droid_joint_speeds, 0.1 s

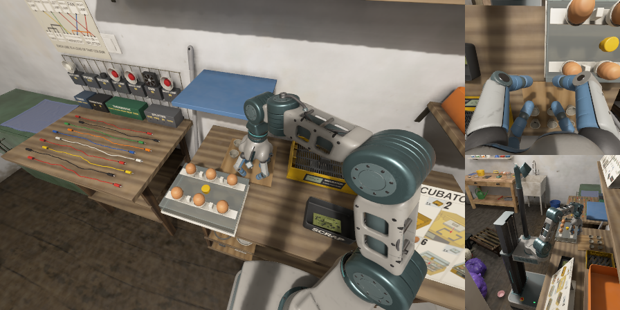R joints 38 -93 22 83 1 74 9, 430 242 1014, 1 0 -100, 70 72 0, 58, tips 0 -38 157, 39 0 157, 0 38 157, -38 0 158. Torso joints 577. Base. Head 18 48. Camera 15 188 1547, 64 21 -74, 31 -95 0

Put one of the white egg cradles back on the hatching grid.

[-0.66, 0.29, 0.30, -0.49, 0.01, 0.19, 0.36, 0.64, 0.000, 0.000, 0.000, 0.000, 0.000, 0.000, 0.000, 0.000, 0.000, 0.000, 0.000, 0.000, 0.000, 0.000, 0.000, 0.00, 0.00, 0.00]
